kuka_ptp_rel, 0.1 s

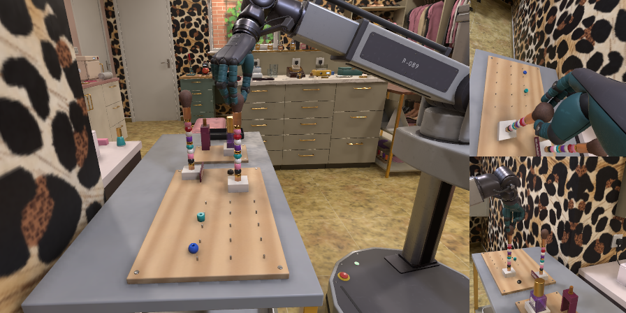R joints 9 111 114 28 -86 -47, 669 -2 226, 0 0 -100, 74 68 0, 30, tips 16 25 122, 23 70 123, 6 70 123, -8 31 78, -18 32 70. Torso joints 525. Base. Camera 808 599 316, -20 -91 -35, -98 22 -2

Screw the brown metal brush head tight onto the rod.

PTP_REL {A1 -0.58, A2 0.29, A3 -7.2, A4 -2.34, A5 2.02, A6 4.44}
GRIP(14.5)
SET_thumb({thumb_x 0.1, thumb_y 3.1, thumb_z -1.9})
SET_ring({ring_x 0.0, ring_y -0.4, ring_z -1.3})
